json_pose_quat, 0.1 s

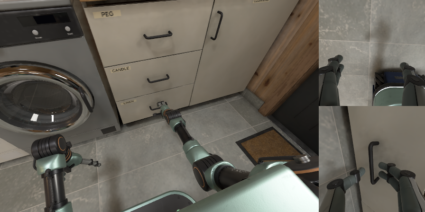R 702 -245 236, 81 0 -59, 59 0 81, 30, tips 0 -24 145, 12 23 147, -12 23 147. L 432 237 295, 0 0 -100, 0 -100 0, 126, tips 0 75 145, 12 -74 147, -12 -74 147. Base. Head -20 48. Camera 126 -27 949, 63 -23 -74, -34 -94 0
{"right": {"position": [0.702, -0.245, 0.236], "rotation": [0.322, 0.630, 0.630, 0.320], "gripper": 0.030, "thumb": [0.000, -0.024, 0.145], "index": [0.012, 0.023, 0.147], "middle": [-0.012, 0.023, 0.147]}, "left": {"position": [0.432, 0.237, 0.295], "rotation": [0.000, -1.000, 0.000, 0.001], "gripper": 0.126, "thumb": [0.000, 0.075, 0.145], "index": [0.012, -0.074, 0.147], "middle": [-0.012, -0.074, 0.147]}, "base": [0.000, 0.000, 0.000], "head": [-0.348, 0.838]}

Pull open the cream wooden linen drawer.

{"right": {"position": [0.707, -0.245, 0.232], "gripper": 0.031, "index": [0.012, 0.024, 0.147], "middle": [-0.012, 0.024, 0.147]}}
